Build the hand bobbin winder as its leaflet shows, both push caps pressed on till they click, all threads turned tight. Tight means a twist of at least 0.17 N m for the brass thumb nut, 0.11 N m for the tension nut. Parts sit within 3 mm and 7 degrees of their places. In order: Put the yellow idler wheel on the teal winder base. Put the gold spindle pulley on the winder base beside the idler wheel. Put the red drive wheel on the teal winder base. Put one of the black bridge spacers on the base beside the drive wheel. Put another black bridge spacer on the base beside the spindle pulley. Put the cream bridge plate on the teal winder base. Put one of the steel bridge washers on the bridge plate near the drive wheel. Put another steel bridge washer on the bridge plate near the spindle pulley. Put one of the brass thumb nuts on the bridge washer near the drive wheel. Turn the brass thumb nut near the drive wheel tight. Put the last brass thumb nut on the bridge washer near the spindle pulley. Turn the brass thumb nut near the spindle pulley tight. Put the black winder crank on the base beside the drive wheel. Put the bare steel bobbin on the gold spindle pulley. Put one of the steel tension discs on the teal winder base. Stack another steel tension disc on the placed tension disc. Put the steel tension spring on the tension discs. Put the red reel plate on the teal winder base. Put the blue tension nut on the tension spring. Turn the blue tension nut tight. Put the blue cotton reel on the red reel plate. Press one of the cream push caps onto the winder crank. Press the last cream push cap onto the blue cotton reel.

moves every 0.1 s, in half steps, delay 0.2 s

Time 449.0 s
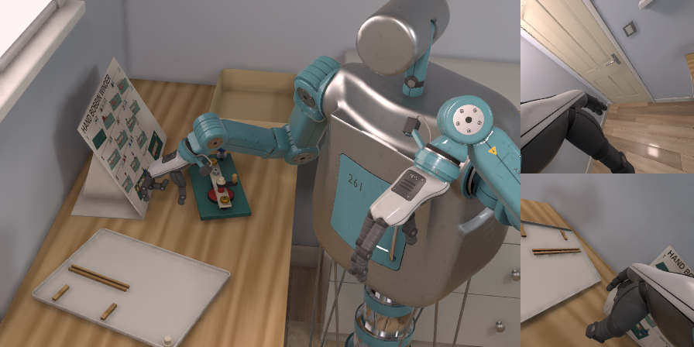C533 R450765620496600503400496503045t515505624i515587625m506543574e534743659 L553670461500600500576500565096t515512623i521394624m504394625e623667452

R464500444497496499500t500504500i500495500
R472500442500496500500t500504500i500495500m499500500
R483500434500496500500t500504500i500495500
R494500423498494501500t500504500i500495500
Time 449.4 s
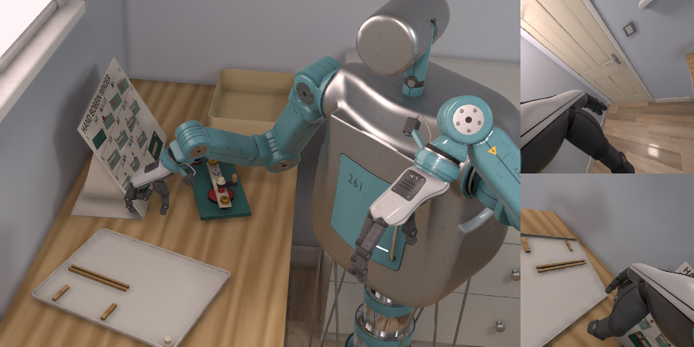C533 R441765607497600502400497500038t515509624i515581625m507543574e519745650 L553670461500600500576500565096t515512623i521394624m504394625e623667452

R507500414497494499500t500508500i500495500
R522498408499494498500t500504500i500496500e475510447
R530500403499496498500t500508500i500495500
R535500403499494498500t500504500i500496500
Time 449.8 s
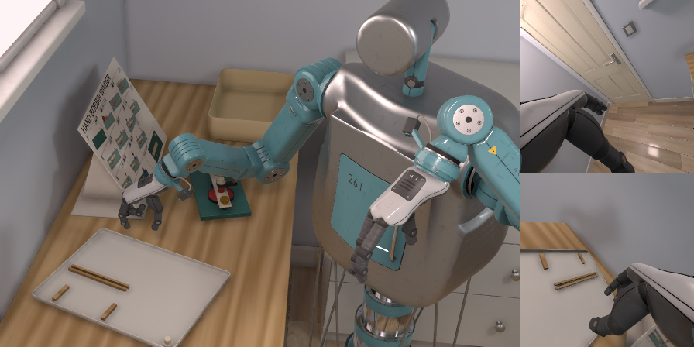C533 R443765590498600502400498496028t515516624i515575625m506543574e513747639 L553670461500600500576500565096t515512623i521394624m504394625e623667452

R537500402499494498500i500495500
R538500401499494498500t500504500i500495500
R538502401497494499500t500504500i499495500
R538504403497494499500t500505500i499495500
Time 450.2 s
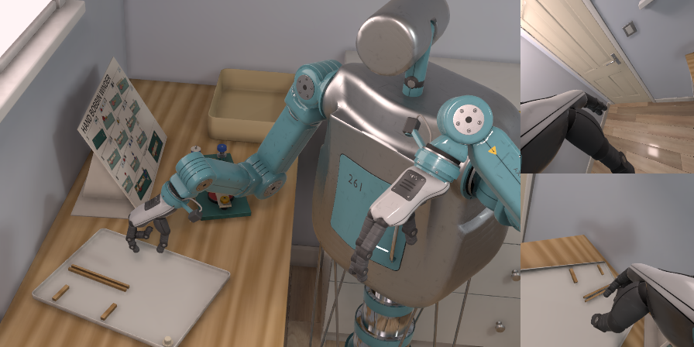C533 R449765572498600501400499493022t515520624i516571625m506543574e511749629 L553670461500600500576500565096t515512623i521394624m504394625e623667452

R534514405t500505500i500495500
R532532409499496498500t500505500e498496451
R531552416499494498500t500502500i500499500e489494472
R528568427t500505499i500494499m500500499e486492483
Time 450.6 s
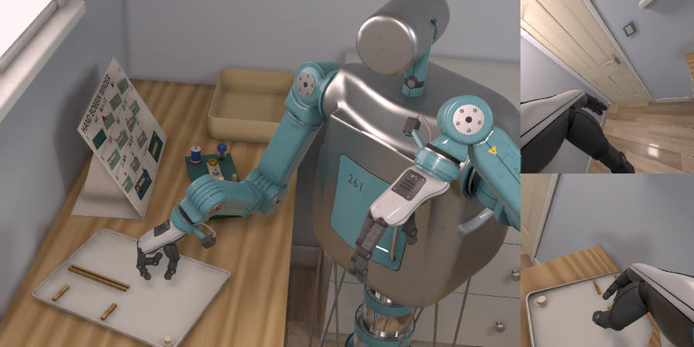C533 R457767551499600501401499490014t515525625i515566626m506543574e512750614 L553670461500600500576500565096t515512623i521394624m504394625e623667452

R523570443497496499500t500502500i500499500m500501500e490494487
R515560462t500504499i500496499e490494494
R509542479t500500501i500502500m500500501e491496500
R502520492
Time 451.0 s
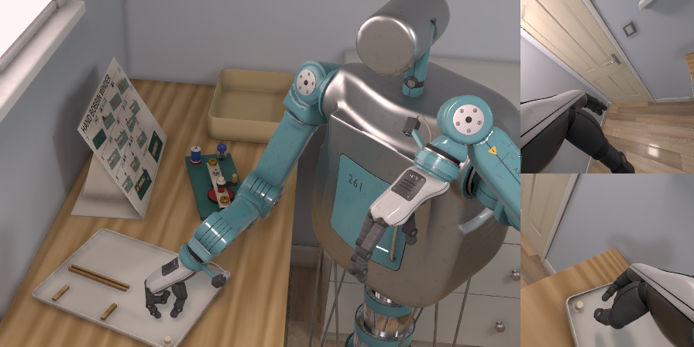C533 R462780537499600500401500486009t515529624i515562625m506543574e510749608 L553670461500600500576500565096t515512623i521394624m504394625e623667452

Rt500499500
hold
hold
hold
hold
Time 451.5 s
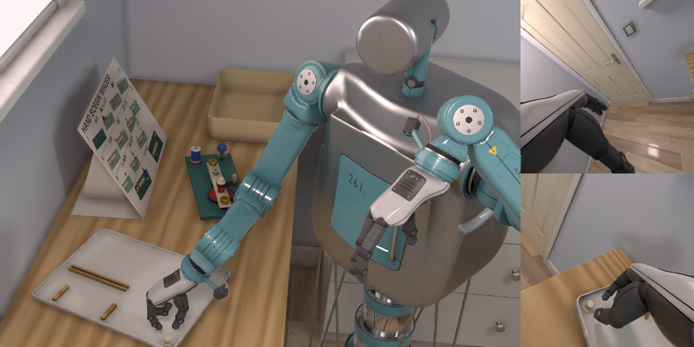C533 R463784535500600500401500486009t515529624i516563625m506543575e509748608 L553670461500600500576500565096t515512623i521394624m504394625e623667452

hold
R501510490502488499500
R504522482502478499500
R502530483500482500500
R502530492
R501520497
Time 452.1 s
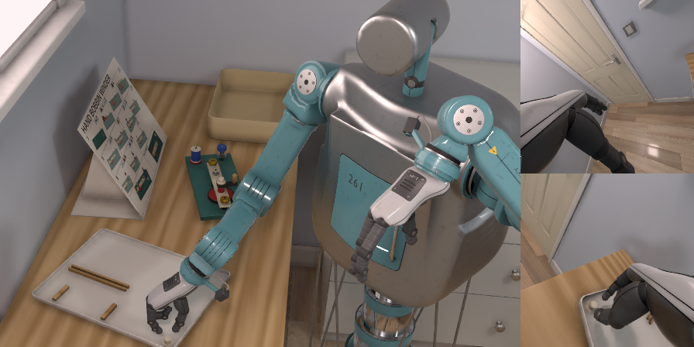C533 R463786533500600500402500479009t515529624i516563625m506543575e508748608 L553670461500600500576500565096t515512623i521394624m504394625e623667452

R500508500
hold
Rt500502500i500499500
Rt500504500i500496500
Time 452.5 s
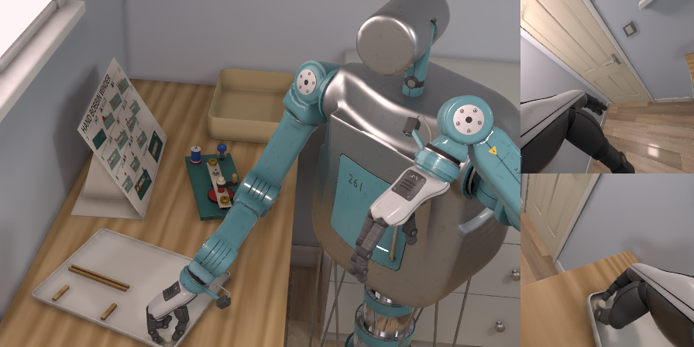C533 R463790532500600500403500476009t515530624i516563625m506543575e509748608 L553670461500600500576500565096t515512623i521394624m504394625e623667452

hold
Rt500503500i500496500
Rt500501500i500499500
Rt501504499i501495499m500500499
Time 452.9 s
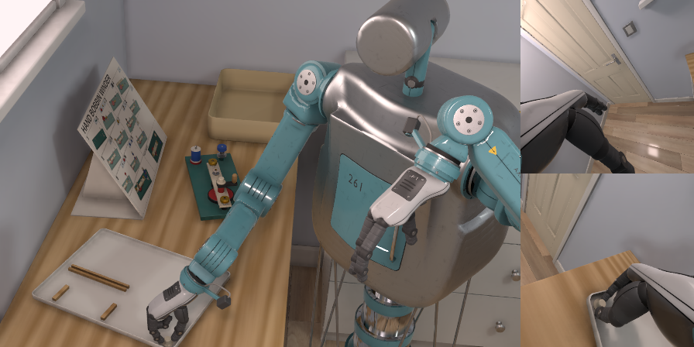C533 R463790532500600500403500476004t515533624i516560625m506543575e509748609 L553670461500600500576500565096t515512623i521394624m504394625e623667452

Rt501510497i502490496m500500497
Rt501514495i502485494
Ri502487495m500500497
Rt501514496i502487496m500500497
Rt501509498i501492498m500500497
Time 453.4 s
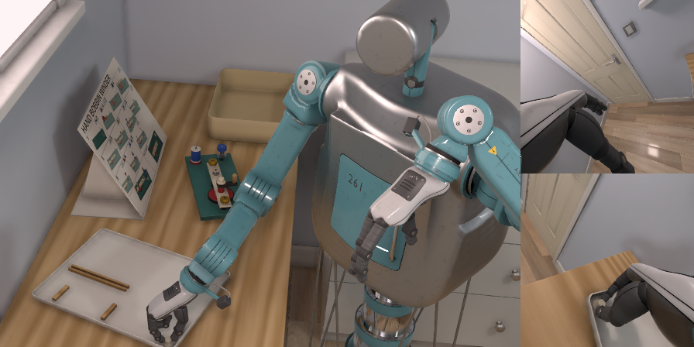C533 R463790532500600500403500476002t515534624i516558624m506543572e509748609 L553670461500600500576500565096t515512623i521394624m504394625e623667452

Rt501505499i501496499m500500497
Rm500500497
Rm500500497
R500496500m500500497
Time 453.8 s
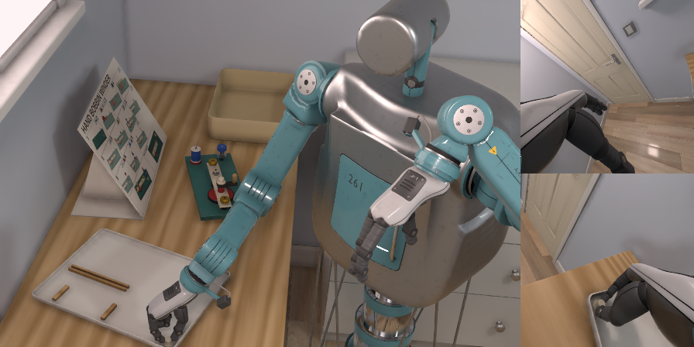C533 R463790532500600500403500476003t515534624i516559625m506544568e509748609 L553670461500600500576500565096t515512623i521394624m504394625e623667452

R500484500
R497474511m500501498
R495470532500504500500
R494468558502506499500
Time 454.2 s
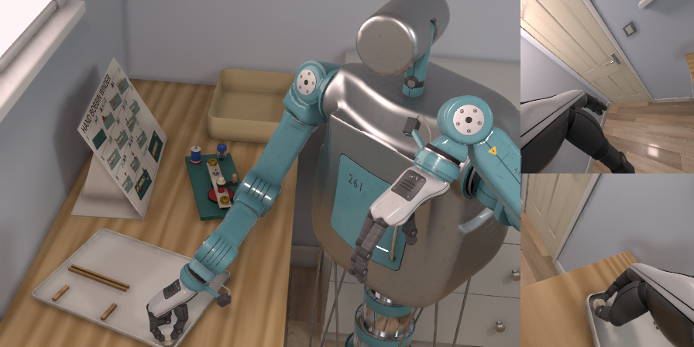C533 R463787533500600500403500476003t515534624i516559625m506544565e508748609 L553670461500600500576500565096t515512623i521394624m504394625e623667452

R490464581502506499500
R488460594500508500500i500494498m500500499e489494579
R487456599500508500500t501508498i501492498
R487456599500508500500t501509497i501490497
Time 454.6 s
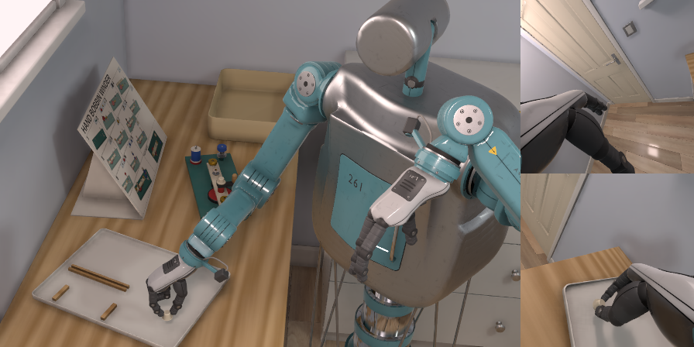C533 R462781546500600500402500479003t515534624i516559625m506545565e508748617 L553670461500600500576500565096t515512623i521394624m504394625e623667452

R487456599502508499500t501511496i501489496m500500499
R486458602502510499500t501512496i502488495
R486460602500510500500t501514496i502486495
R487464604500510500500i502487495
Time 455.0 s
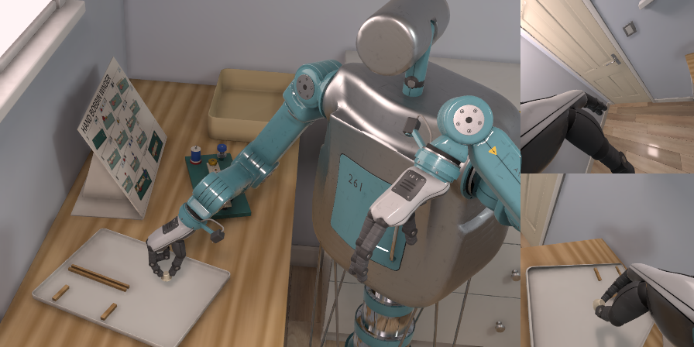C533 R459770570500600500401500486002t515534624i516558625m506545563e507744639 L553670461500600500576500565096t515512623i521394624m504394625e623667452

R485470605502508499500
R484480607502508499500e522458589
R485488609502510499500e534456586
R487494608501510502500e547460577
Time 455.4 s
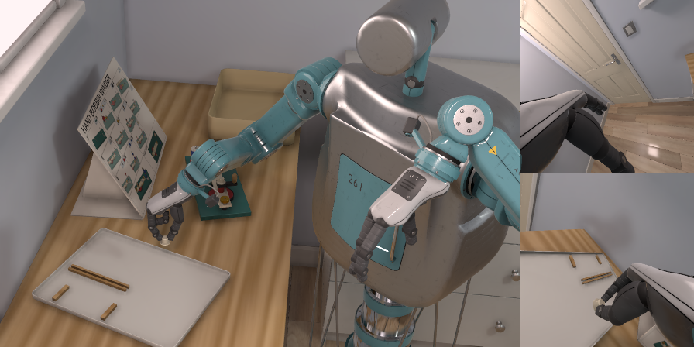C533 R456764589500600500400500492002t515535624i516558625m506545563e509739653 L553670461500600500576500565096t515512623i521394624m504394625e623667452

R488498610501510502500
R491502611502510499500
R495500610502510499500
R503500611501510502500
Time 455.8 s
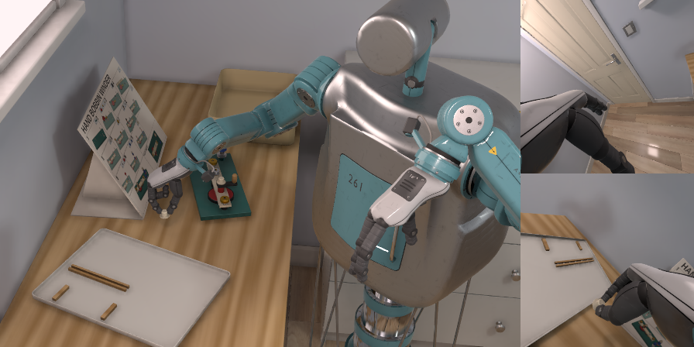C533 R453763612500600500400500499002t515535624i516558625m506545563e519731669 L553670461500600500576500565096t515512623i521394624m504394625e623667452

R507500611501510502500
R511500610500510500500
R513502610502510499500
R516504610503510501500
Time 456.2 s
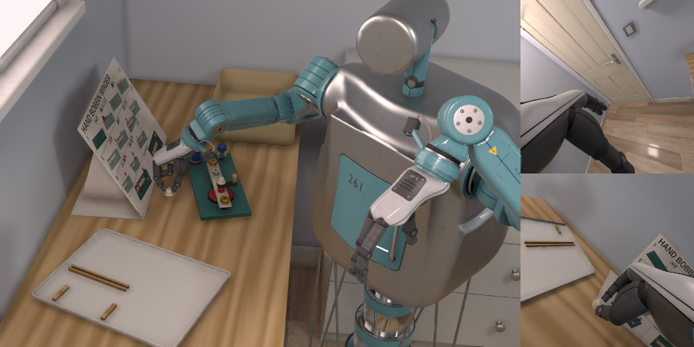C533 R454763638500600499400500506002t515535624i516558625m506545563e538725679 L553670461500600500576500565096t515512623i521394624m504394625e623667452

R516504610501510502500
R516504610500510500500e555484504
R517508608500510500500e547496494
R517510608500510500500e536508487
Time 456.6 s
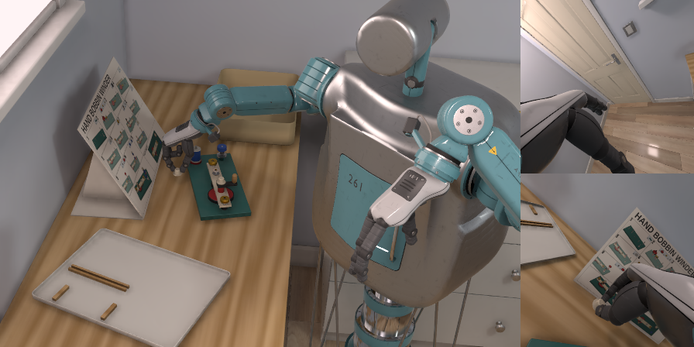C533 R457764658500600500401500513002t515535624i516558625m506545563e549721681 L553670461500600500576500565096t515512623i521394624m504394625e623667452

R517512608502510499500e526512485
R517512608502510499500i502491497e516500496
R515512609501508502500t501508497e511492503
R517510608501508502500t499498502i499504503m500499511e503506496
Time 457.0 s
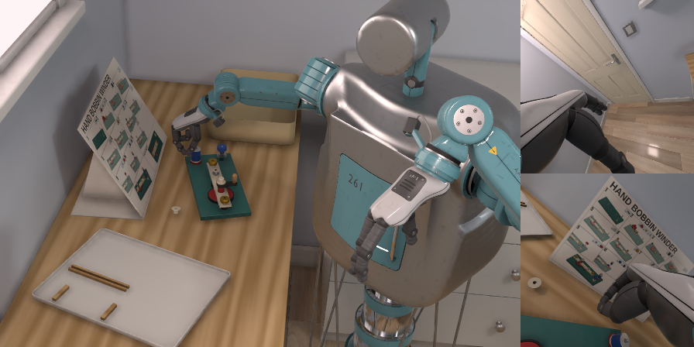C533 R461766684500600500402500520000t516541622i517552623m506545563e557721679 L553670461500600500576500565096t515512623i521394624m504394625e623667452

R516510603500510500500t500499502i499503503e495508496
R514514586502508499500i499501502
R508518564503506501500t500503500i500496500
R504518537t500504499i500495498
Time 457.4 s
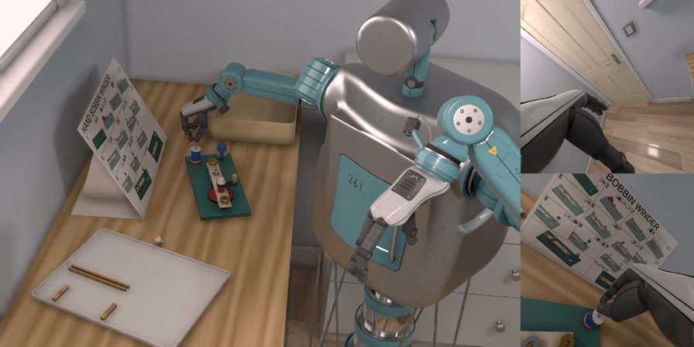C533 R464769705500600499403500526000t515540624i516555626m506543573e557721679 L553669461500600500576500565096t515512623i521394624m504394625e623667452

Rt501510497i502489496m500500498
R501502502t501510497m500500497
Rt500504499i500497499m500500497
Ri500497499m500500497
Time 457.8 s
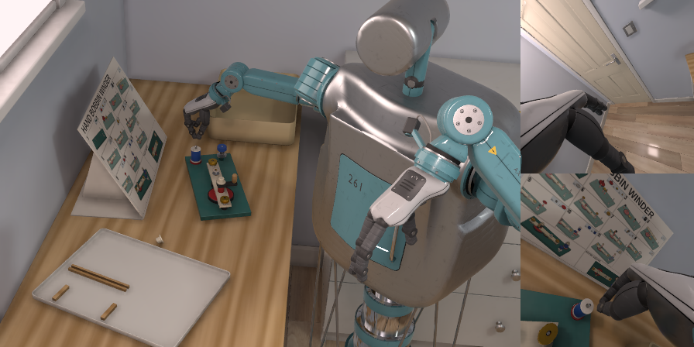C533 R465771710499600500404499527000t515542624i517552625m506544572e556721679 L553670461500600500576500565096t515512623i521394624m504394625e623667452

R498492492500502500500t500502499m500500497
R496478477502506499500i501497499m500500497
R491472450503512498500t500502499m500500499
R486474421505522497500t500499500i500501500m500500502
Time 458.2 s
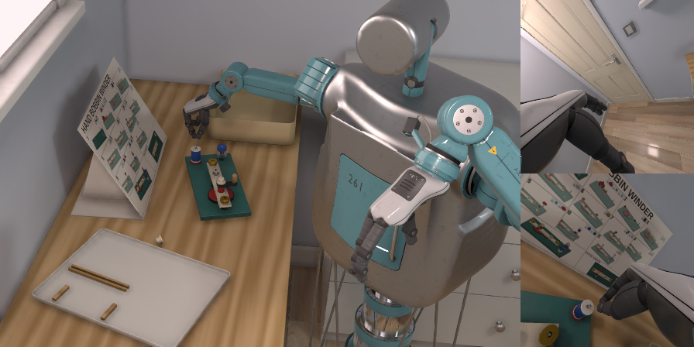C533 R465769708500600501404499529000t515541624i516553625m506544569e557721679 L553670461500600500576500565096t515512623i521394624m504394625e623667452

R480480399507528496500t500494500i499506500m500500505
R479482393507530496500t500493500i499507500m500500506
R478484391507530496500m500500504
R478488391506530494500t500495500i499505500
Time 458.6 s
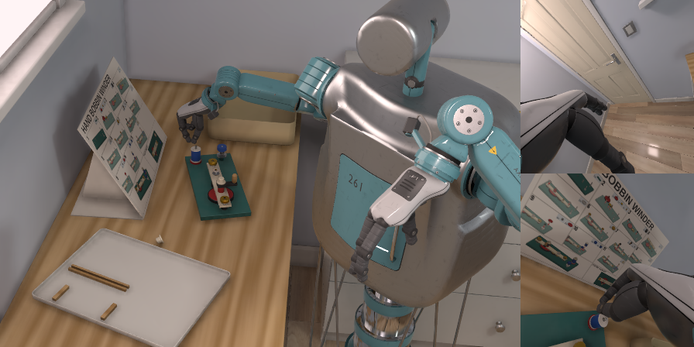C533 R462765692502600505410500543000t515538624i516555625m506544571e556725677 L553670461500600500576500565096t515512623i521394624m504394625e623667452

R477494389506530494500t500495500i499505500
R475498390508530493500i499505500
R480498403506526494500t500495500i499505500
R486500425504520495500
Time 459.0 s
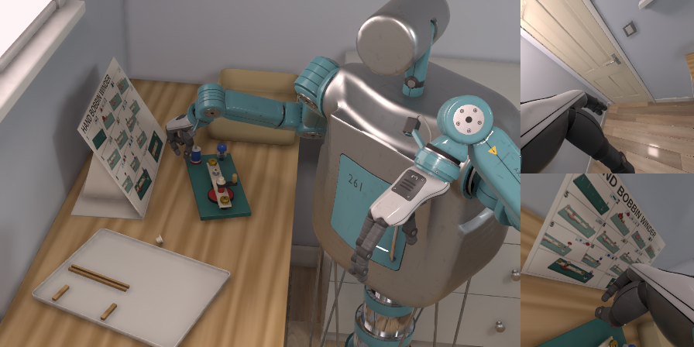C533 R457763666507599510423500564007t515531624i515562625m506544574e538734670 L553670461500600500576500565096t515512623i521394624m504394625e623667452

R489502440502516495500
R488502445502516495500
R485502449501512497500t500499500i500502500e435470511
R487506457501510497500e420404566
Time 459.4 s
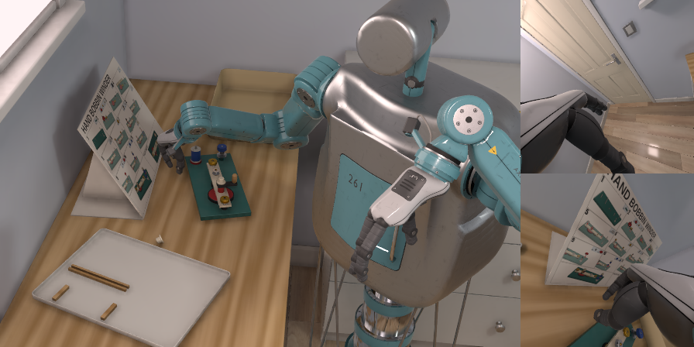C533 R454763652512599511433500574012t515528624i515565625m506544574e525738664 L553670461500600500576500565096t515512623i521394624m504394625e623667452

R497512465503510496500e423402559
R498516464500510496500e429430521
R492518454500512496500e426446498
R489520451500514496500i500501500e424452483
